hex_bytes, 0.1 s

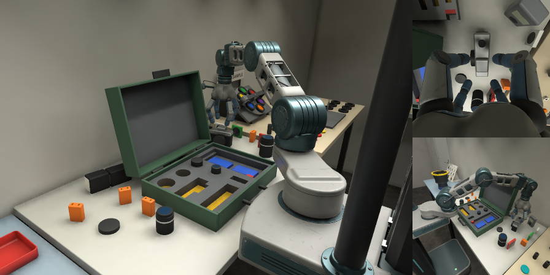R 87 439 1292, 0 100 -1, 92 0 40, 70, tips 0 -45 157, 45 0 158, 0 45 158, -45 0 158. Base. Camera 563, 1 38 93, 100 -4 0

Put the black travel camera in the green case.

80D7FE81C8047FE8108F6800800800800800800800800800800800800800800800
